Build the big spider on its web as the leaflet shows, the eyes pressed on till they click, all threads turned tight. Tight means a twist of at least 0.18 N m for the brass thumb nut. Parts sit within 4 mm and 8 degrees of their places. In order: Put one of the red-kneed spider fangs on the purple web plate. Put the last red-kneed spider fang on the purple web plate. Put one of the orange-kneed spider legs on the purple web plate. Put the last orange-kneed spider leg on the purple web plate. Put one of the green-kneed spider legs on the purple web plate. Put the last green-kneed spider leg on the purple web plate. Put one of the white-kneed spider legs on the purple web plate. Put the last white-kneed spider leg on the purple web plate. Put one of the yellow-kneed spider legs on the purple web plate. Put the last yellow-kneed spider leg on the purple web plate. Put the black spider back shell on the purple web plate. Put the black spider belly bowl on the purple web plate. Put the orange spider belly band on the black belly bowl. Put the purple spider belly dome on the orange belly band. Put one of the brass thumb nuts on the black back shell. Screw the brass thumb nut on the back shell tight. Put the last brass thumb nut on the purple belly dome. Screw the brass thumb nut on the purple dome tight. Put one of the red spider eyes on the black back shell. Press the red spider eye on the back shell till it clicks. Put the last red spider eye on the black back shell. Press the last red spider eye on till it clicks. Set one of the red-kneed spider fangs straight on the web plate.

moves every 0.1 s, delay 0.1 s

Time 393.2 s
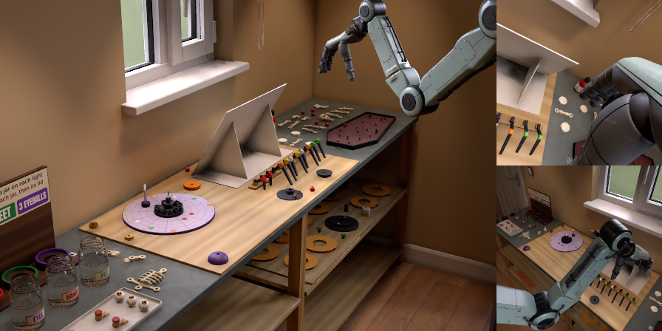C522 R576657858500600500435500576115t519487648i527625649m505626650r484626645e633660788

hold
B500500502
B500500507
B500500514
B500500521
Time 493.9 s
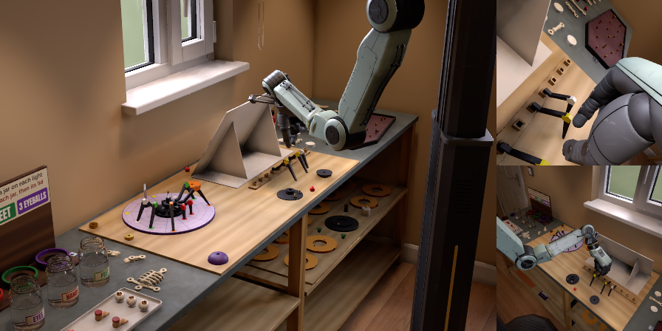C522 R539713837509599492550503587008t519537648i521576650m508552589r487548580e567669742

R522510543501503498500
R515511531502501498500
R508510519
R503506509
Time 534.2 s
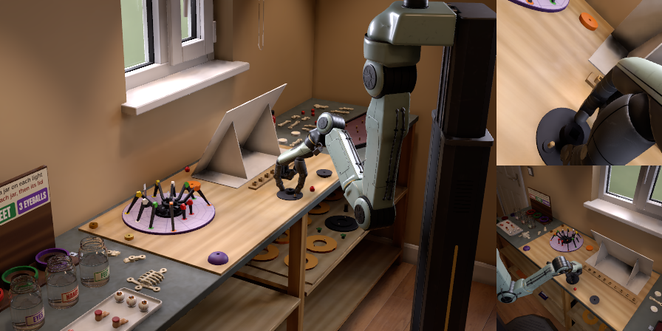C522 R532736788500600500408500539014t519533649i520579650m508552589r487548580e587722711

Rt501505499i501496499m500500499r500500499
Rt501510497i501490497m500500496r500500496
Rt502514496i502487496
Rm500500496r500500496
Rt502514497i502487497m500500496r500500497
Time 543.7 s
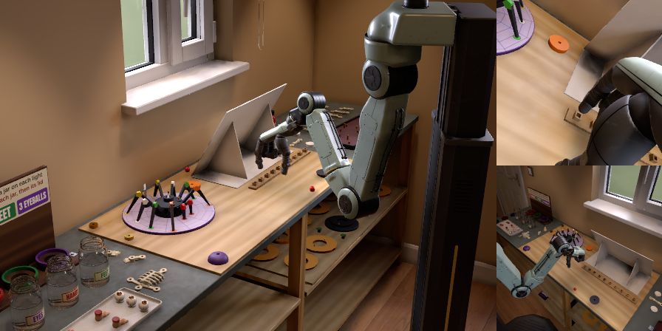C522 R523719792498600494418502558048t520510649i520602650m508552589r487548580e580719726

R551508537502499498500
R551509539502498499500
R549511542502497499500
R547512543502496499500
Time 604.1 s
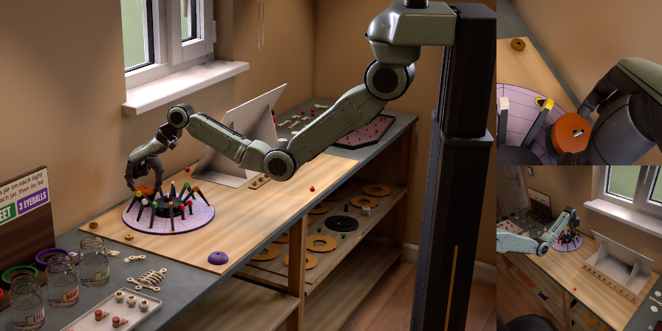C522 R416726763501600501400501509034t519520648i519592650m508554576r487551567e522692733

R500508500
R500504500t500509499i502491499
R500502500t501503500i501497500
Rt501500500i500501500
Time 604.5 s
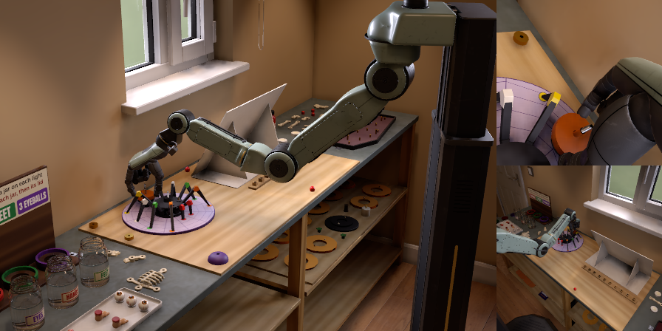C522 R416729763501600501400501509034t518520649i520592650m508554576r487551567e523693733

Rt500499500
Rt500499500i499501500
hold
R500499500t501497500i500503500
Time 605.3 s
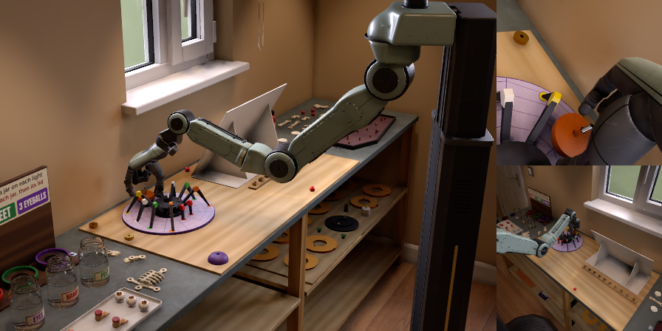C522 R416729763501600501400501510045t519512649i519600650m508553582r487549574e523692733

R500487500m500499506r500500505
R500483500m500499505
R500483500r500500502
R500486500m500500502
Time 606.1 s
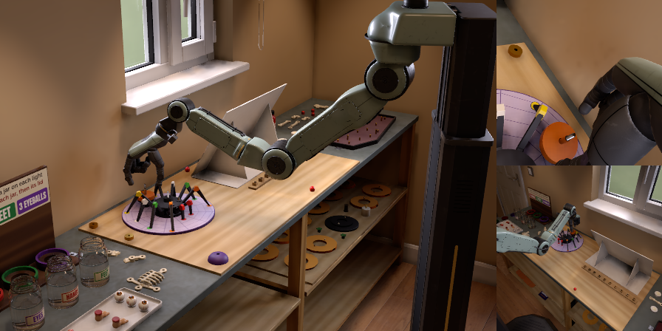C522 R416720763501600501400501510045t519512649i519600650m508552590r487548580e521690734

Rt500499500i500501500
Rt500494501i500508501
Rt500485501i500516501
Rt500480499i500520499
Rt500482498i501516498
hold
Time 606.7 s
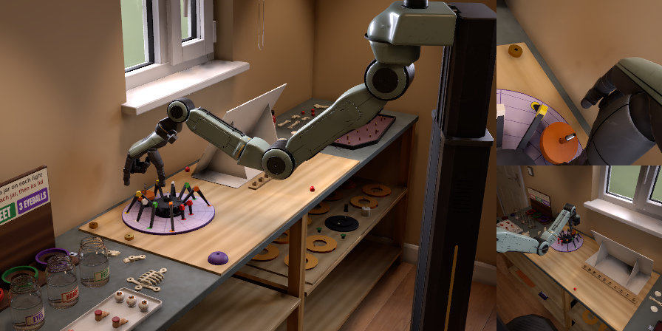C522 R416720763501600501400501510077t519491649i519622649m508552590r487548580e521690734

hold
hold
hold
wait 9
R505494495501499501500t501507501i500497501
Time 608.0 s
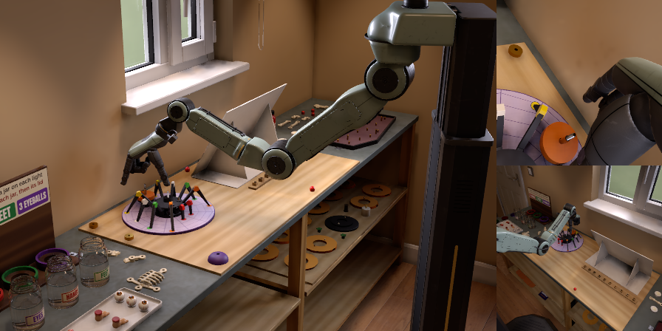C522 R416720763501600501400501510082t519487647i520624649m508552590r487548580e521690734

R510488487501499503500t500511501i499494501
R516487475501497504500t500513501i500491501
R522489464501495503500t500511500i500490500
R526492454501493502500t500510500i500490500
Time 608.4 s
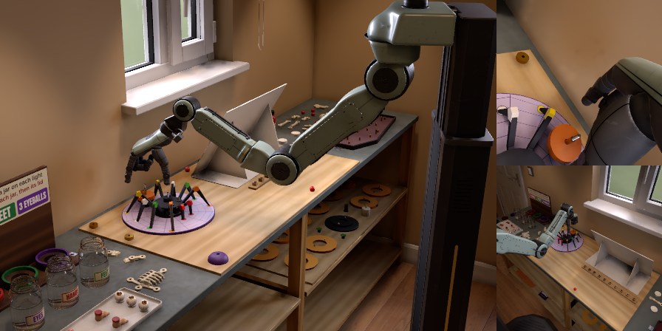C522 R421715756496600503400496506065t519499649i519615650m508552590r487548580e527698729

R529495448501493502500t500510500i500490500
R530499446500493501500t500510495i500490497
R531502446499494500500t501511488i500489491
R532505447t502510484i501491488
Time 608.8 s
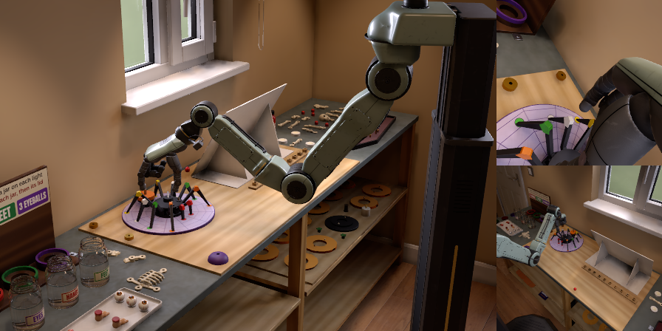C522 R433713733492600504400492496045t520513646i520601648m508552590r487548580e538707718

R533508448499499498500t501505489
R535510449499500497500t500502494i501497492
R536512450499502497500t499500498
R537515452498504497500t500500499
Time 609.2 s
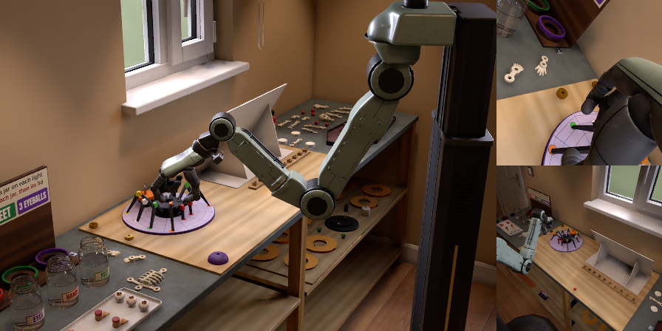C522 R448717710494600503400494495033t521521632i521592635m508552590r487548580e551714708

R537517454498506497500
R538520457498508497500
R538522460498509497500
R533524466499508497500
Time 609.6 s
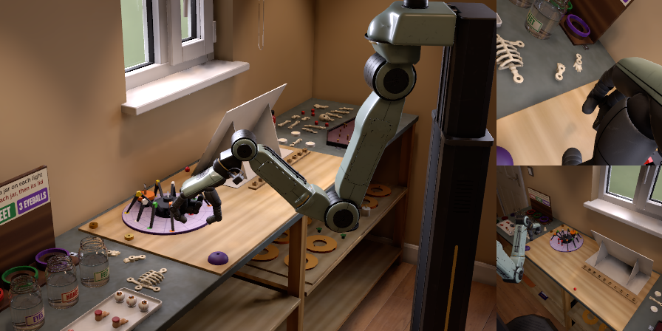C522 R465725690497600501400497506033t521521632i521592634m508552590r487548580e567719702

R527524474499507498500
R518522484499505499500
R509517492499503499500
R503510497
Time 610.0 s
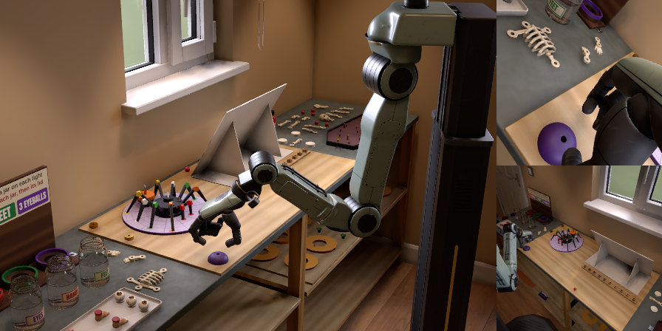C522 R475735680499600500401499516033t521521632i521592634m508552590r487548580e577721702

hold
hold
hold
hold
R500507500
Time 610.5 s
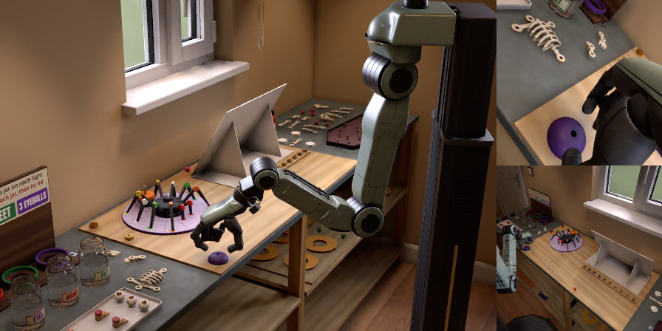C522 R475736680500600500401500516033t521521632i521592634m508552590r487548580e577721702

R500513500
R500515500
R500513500
R500510500
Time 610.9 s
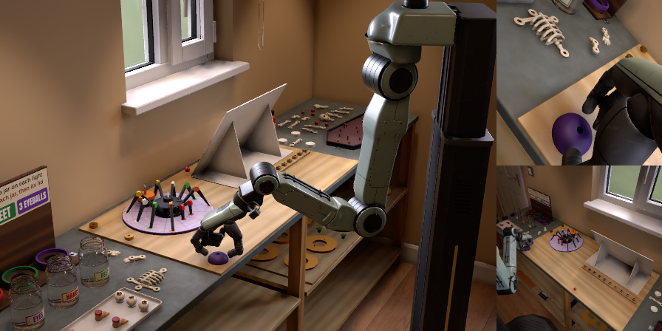C522 R475741680500600500401500516033t521521632i521592634m508552590r487548580e580721703

R500507500
R501506500
R501507499i501498497
Ri501495497
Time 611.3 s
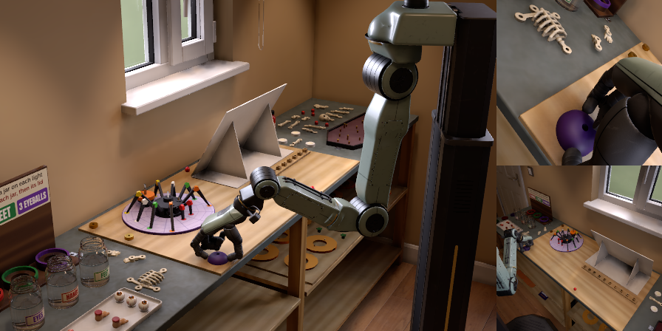C522 R475743680499600500401499516032t521521631i521592632m508552590r487548580e581721704

Ri501494498
Rt501503500i500497500
Rt502509499i501493499m500500497r500500497
Rt502515497i502487496m500499496r500500496
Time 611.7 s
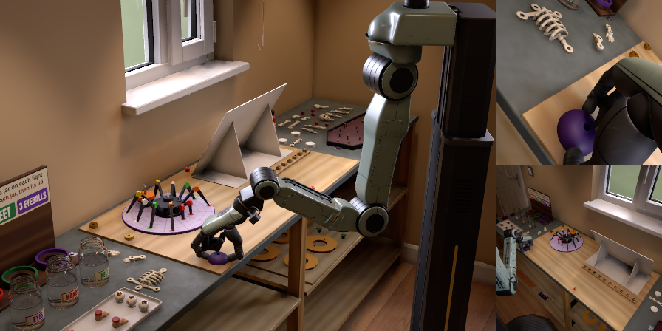C522 R475743680500600500401500516030t520522630i522589631m508552589r487548579e580721703

Rt502517497i502486496
Rt502517496i502485495m500500496r500500497
Rm500500496r500500497
Rm500500496r500500497
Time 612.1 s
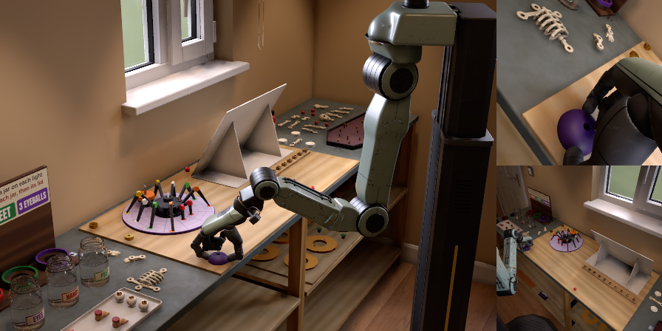C522 R475743680500600500401500516030t521522630i522589631m508552584r487548575e580721703

Rm500500496r500501497
Rm500500496r500501497
hold
R500504501m500501497r500501497
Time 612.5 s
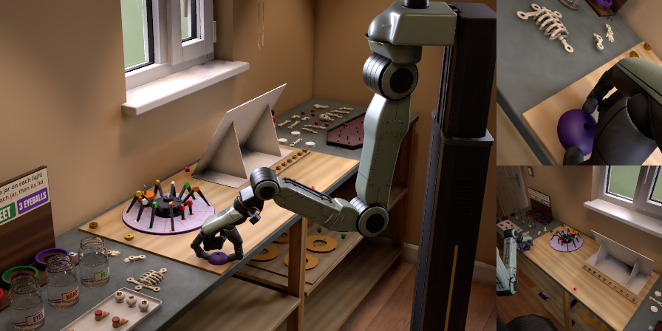C522 R475743680500600500401500516030t521522630i522589631m508552579r487549571e580721703

R500499501
R499493501
R498484503m500501498r500502498
R496476507
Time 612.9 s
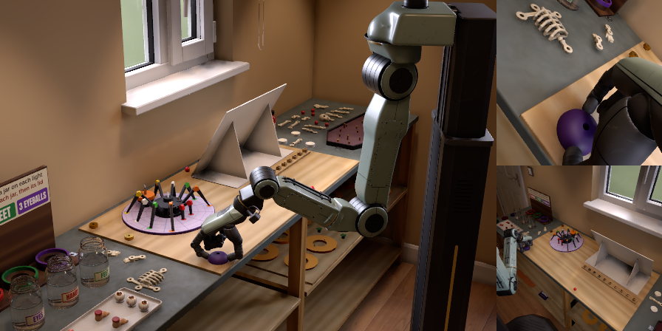C522 R475740680500600500401500516030t521522631i522589631m508553577r487551568e579721703

R488470517
R479468527500499500500
R472472537
R468477544
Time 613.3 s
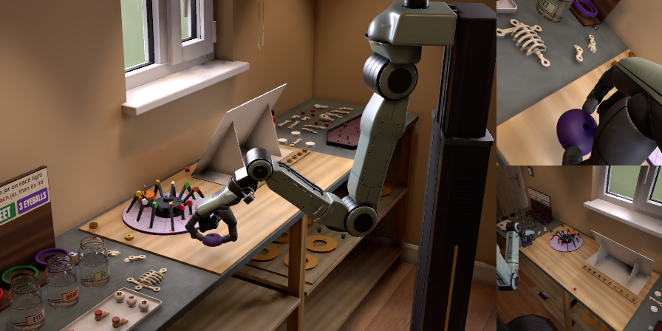C522 R469729689500600500401500515030t521522631i522589631m508554575r487552567e567719703

R466482547500499500500
R465485548
R465488549501499500500
R465491549
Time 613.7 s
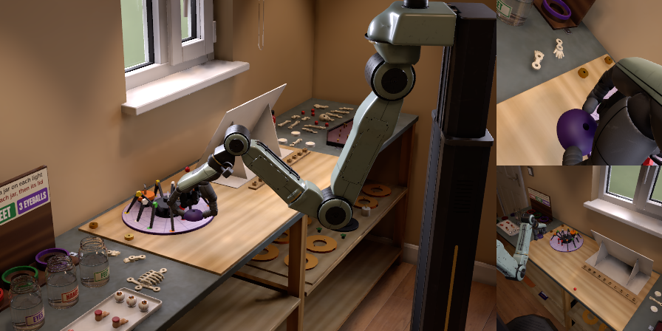C522 R452720713501600499401501513030t521522631i522589631m508554575r487552567e551714709

R465493549500499501500
R464494549500499501500
R464496549
R464498549501499501500
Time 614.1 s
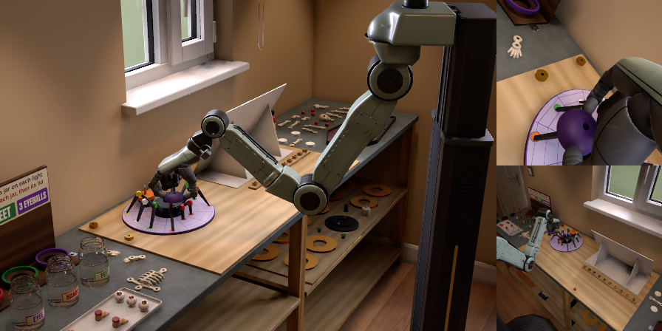C522 R438718732501600499401501512030t521522631i522589631m508554575r487552567e537706719

R464499549
R465500547501499501500
R469502542
R474504535
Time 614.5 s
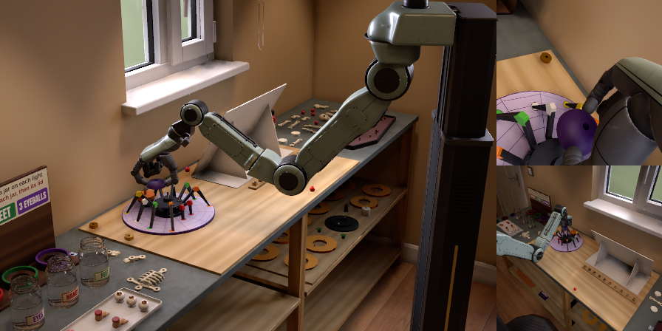C522 R423718754501600500401501510030t521522631i522589631m508554575r487552567e525695730

R481506525500499501500
R488506515
R494504506
R498502500
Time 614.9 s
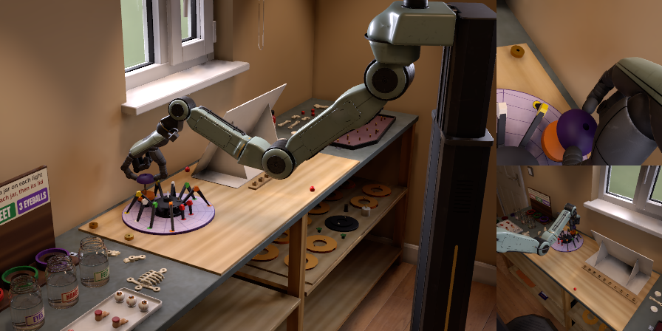C522 R416720764501600499400501509030t521522631i522589631m508554575r487552567e521690735

R500501498501500501500
hold
R500501499
R500503499499500499500
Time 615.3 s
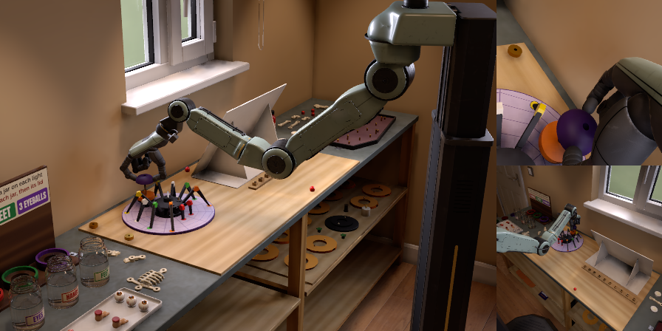C522 R416720764500600500400500509030t521522631i522589631m508554575r487552567e521690735

R499506499498500498500
R499506500
R500506500
R500508500
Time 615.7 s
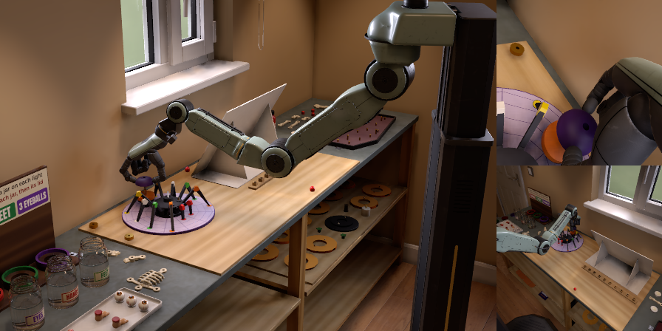C522 R416722764502600498400502509030t521522631i522589631m508554575r487552567e521690735

R500509500
R500509500
R500508500
R500505500
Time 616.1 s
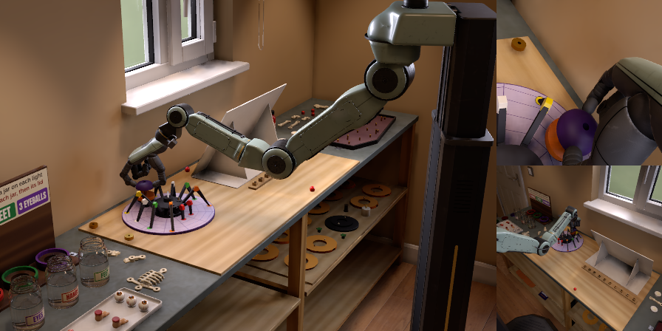C522 R416726764502600498400502509030t521522631i522589631m508554575r487552567e521691735

R499502500
hold
R499499499
R500500498
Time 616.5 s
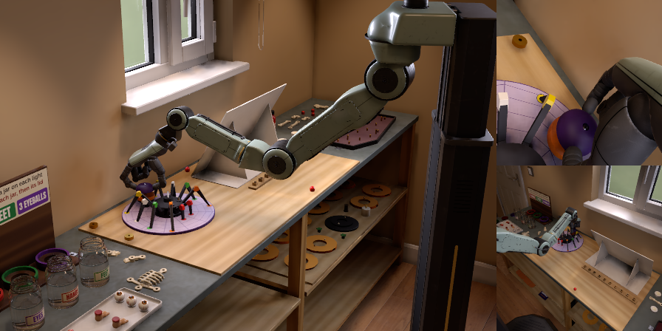C522 R415727764502600498400502509030t521522631i522589631m508554575r487552567e521691735

R501500498
hold
R502500500
R502500501
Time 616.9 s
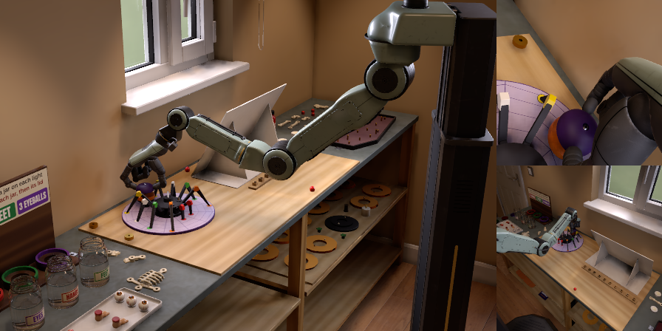C522 R416727764502600498400502509030t521522631i522589631m508554575r487552567e522691735

R500500502
R499500502
R498500501
R499500500
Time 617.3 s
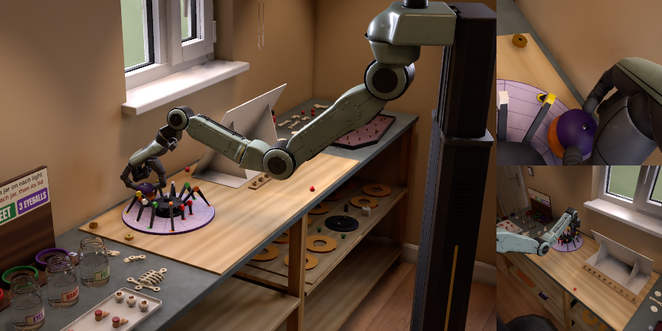C522 R416727764502600498400502509030t522522631i522589631m508554575r487552567e521691735

R500500499t500517495
hold
R500501499
hold
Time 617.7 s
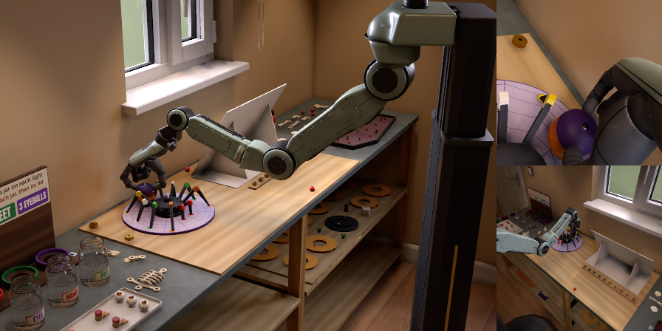C522 R416728764502600498400502509030t521522631i522589631m508554575r487552567e522691735

hold
hold
R500505500
R500509500
R500508500
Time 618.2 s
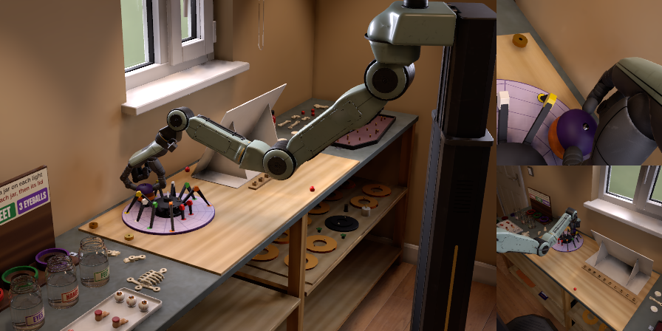C522 R416729764502600498400502509030t521522631i522589631m508554575r487552567e522691735

R500505500t500513496i502489497
Rt500504499i501496499
Rt500500501i500500501
Rt499499502i499501502
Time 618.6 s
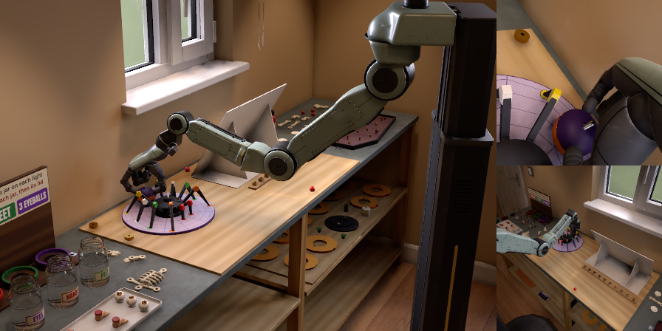C522 R416731764502600498400502509030t521522631i522589631m508554575r487552567e522692734

Rt498499503i499501503
Rt499499503i499501503
Rt499498504i499502504
Rt499498504i499502504
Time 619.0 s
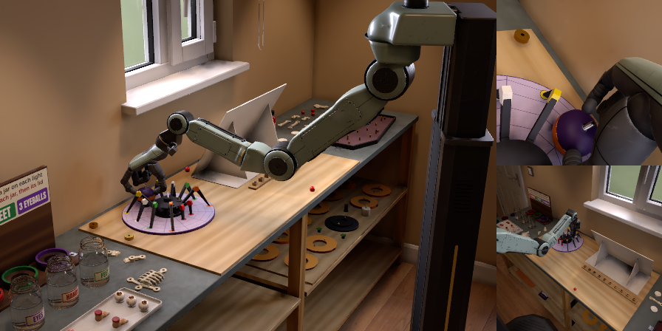C522 R416731764502600498400502509034t519520635i521592635m508554575r487552567e522692734

hold
Rt501500500i500501501m500499505r500498505
Rt501500499m500499507r500497507
R500499500m500500507r500497509
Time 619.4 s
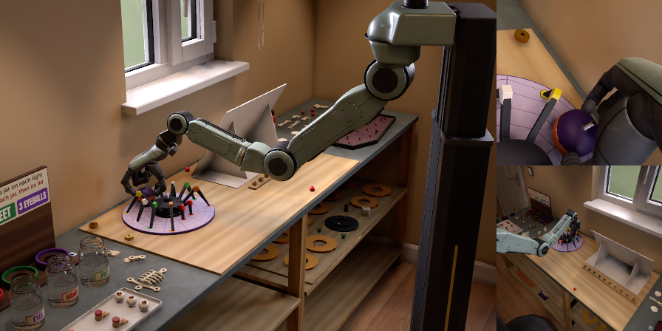C522 R416731764502600498400502509035t520519637i520594638m508553581r487549573e522692734

R500498500m500500507r500499507
R500497500m500500507r500499505
R500496500r500500503
R500494500m500500503
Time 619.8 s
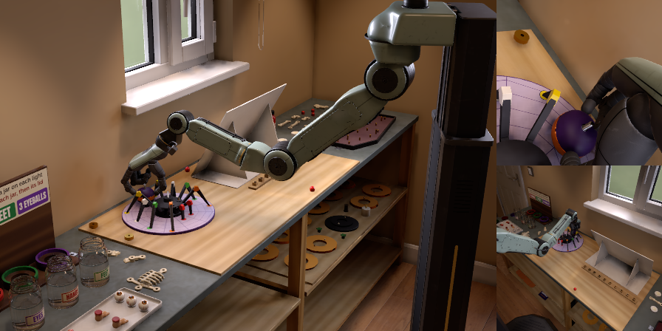C522 R416730764502600498400502509036t520518637i520594638m508553588r487548579e522691735

R500492500
R500487500
R500483500
R500482500
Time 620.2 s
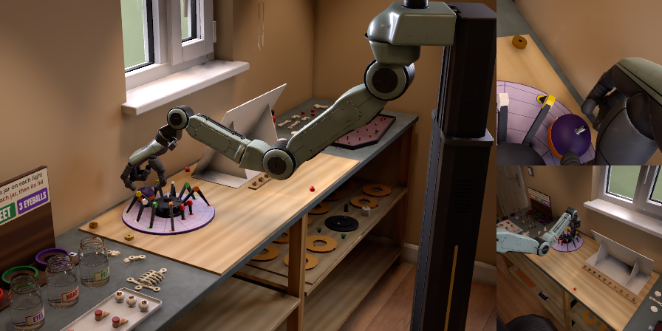C522 R416724764502600498400502509036t520518637i520594638m508553589r487549579e521690735

R500485499499500499500
R500491500
hold
hold
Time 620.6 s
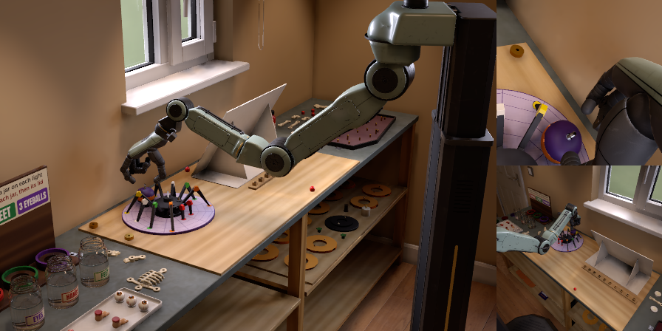C522 R416721764503600497400503509036t520518637i520594638m508553589r487549579e520689736

hold
Rt501499501i500502501m500500501
Rt501493506i501509507m499501514
Rt503483511i503520512m498516540
Rt500475510i508525509m499551555
Rt499478505i508516504m501567543
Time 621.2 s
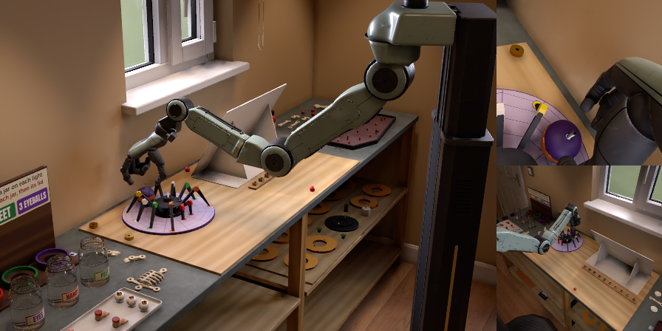C522 R416721764503600497400503509072t522501647i524615650m506569631r487549579e520689736

Rt498486500i507506501m502550518
Ri503504500m502528503
Rm501511500
hold
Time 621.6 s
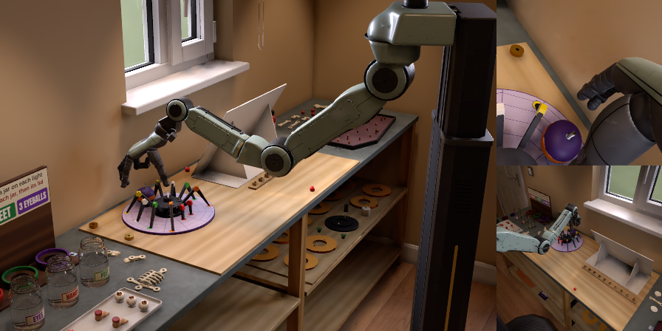C522 R416721764503600497400503509115t520488648i530624650m508622650r487549579e520689736

hold
hold
R499498496t500508501i500497500m500497500
R498497491500499500500t500511501i500493500m500493500
R497496489500497500500t499513501i501491500m500490500
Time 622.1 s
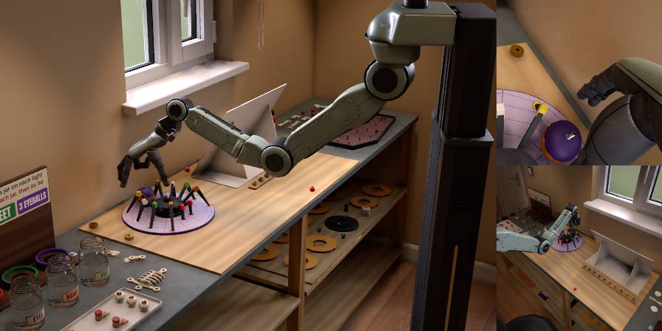C522 R415720763503600497400503509111t520492648i530620651m508624650r487549579e520689735

R497496488500497500500t499511500i501493499m500490500
R498496485499496499500t500511500i500493499m500490500
R498497480499494499500t500511500i500491500m500489500
R498497477500493500500t500511500i500490500m500489500
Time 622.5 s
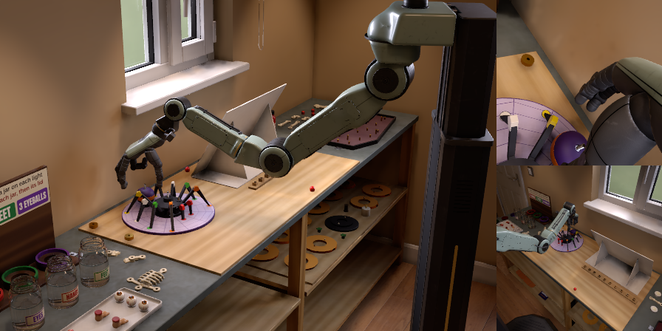C522 R414718756504600497400504503084t519507649i531610650m508611650r487549579e518688733

R498497475499492500500t500511500i500490500m500489500
R498497472499492499500t500510500i500489500m500489500
R499497470500492499500t500509500i500489500m500489500
R500498469500491500500t500508500i500489500m500489500
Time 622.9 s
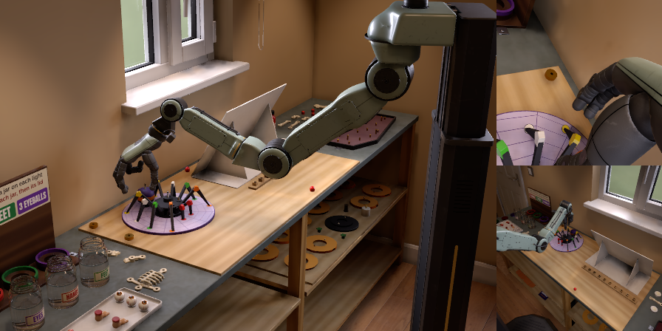C522 R413717745505600497401504491058t519520649i531596650m508596650r487549579e517688729

R500499469499491500500t500508500i500489500m500489500
R501500470499491500500t500501499i500498499m500498499
R501501469500492500500t501510498i500494499m500494498r500500498
R501503469500492500500t500499500i500497500m500497500r500500501
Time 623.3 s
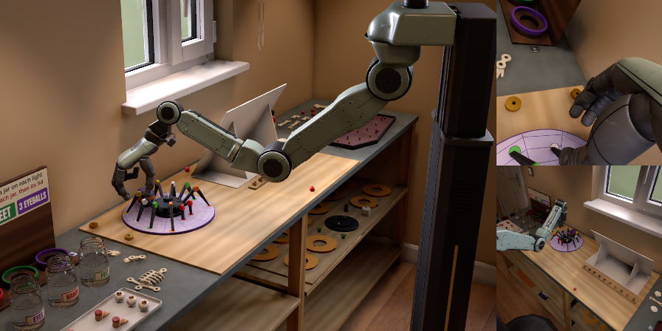C522 R413717731505600497403504477041t519527648i531586650m508587650r487549579e517690724

R500505470500492501500i500501500m500500501r500500501
R500507471500493501500t500507499i499496499m500496499r500500499
R499508472500493501500t500500501i500499500m500499500r500500501
R498511478500494502500t500503500i500499500m500498500r500499500
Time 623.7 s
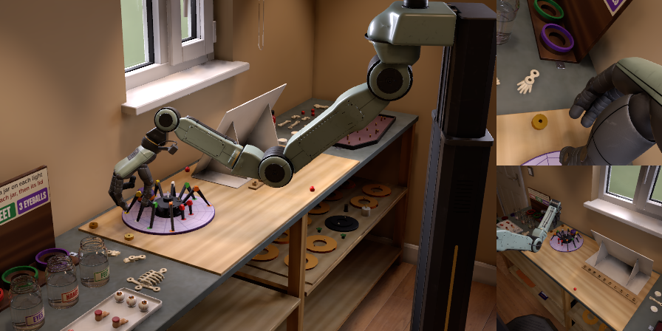C522 R413720716504600499406503465030t520533648i530582649m508582649r487549579e517691719

R497514483500496502500t500497501i501501501m500501501r500500501
R495516488500497502500
R495516490500498501500m500501500
R497514494500499501500t500499500
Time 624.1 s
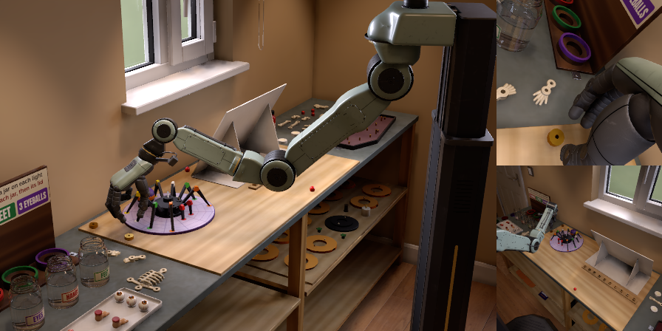C522 R411726711502600499408501461034t520530649i531583650m508583650r487548580e518692716

R498512498
R498510500500500501500
R498508500
R500505500
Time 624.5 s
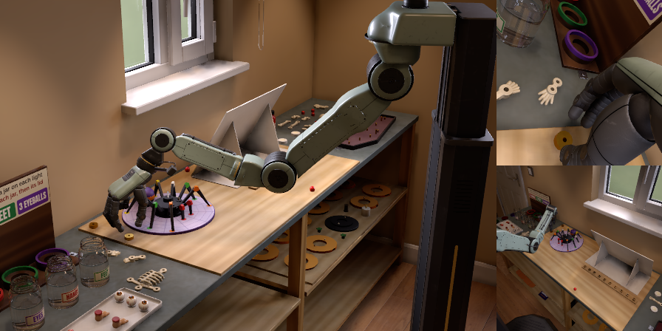C522 R410731710501600499408500460035t520529649i531583650m508583650r487548580e518693716

R500501500
hold
hold
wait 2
R500507500
